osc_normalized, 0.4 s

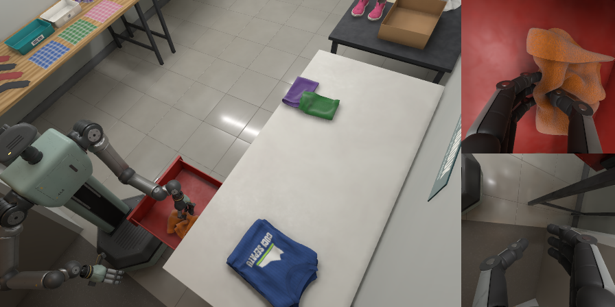R 446 -225 752, 40 28 -87, 86 20 47, 32, tips 0 -25 145, 23 23 147, 0 24 147, -23 23 146. L 537 229 691, 22 -19 -96, 5 -98 20, 11, tips 0 19 144, 23 -2 145, 0 -9 146, -23 -2 146. Base. Camera 1259 -23 2266, -39 38 -84, 83 54 -14

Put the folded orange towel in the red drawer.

[0.000, 0.000, 0.000, 0.000, 0.000, 0.000, 0.50, 0.000, 0.000, 0.000, 0.000, 0.000, 0.000, 0.000, 0.000, 0.000, 0.000, 0.000, 0.000, 0.005, 0.033, -0.023, -0.016, 0.002, -0.009, 1.00, 0.000, 0.000, 0.000, 0.000, 0.000, 0.000, 0.000, 0.000, 0.000, 0.000, 0.000, 0.000, 0.000, 0.000, 0.000]
